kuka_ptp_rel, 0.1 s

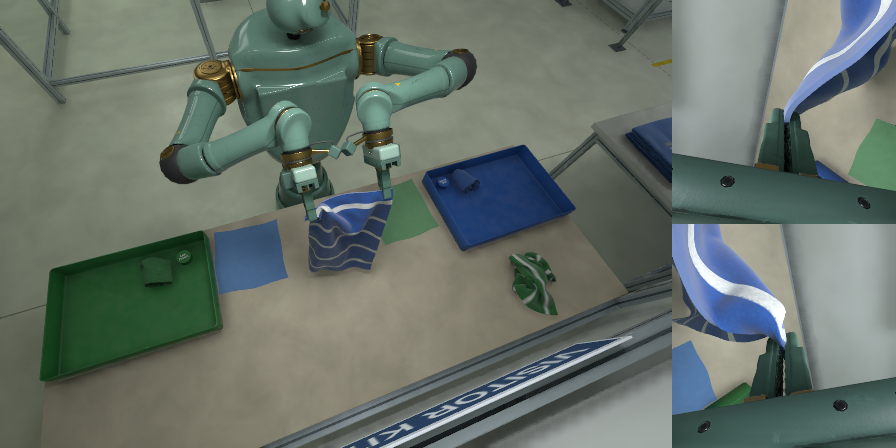R joints 96 28 -66 107 103 -127 24, 539 -105 464, 67 0 -75, 75 1 67, 5. L joints 117 28 -91 106 103 -103 21, 538 87 465, 66 0 -75, -75 0 -66, 3. Torso joints 401. Base. Camera 878 -188 1094, -42 18 -89, 33 94 4

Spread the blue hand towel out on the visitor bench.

R: GRIP(4.1)
L: GRIP(3.4)
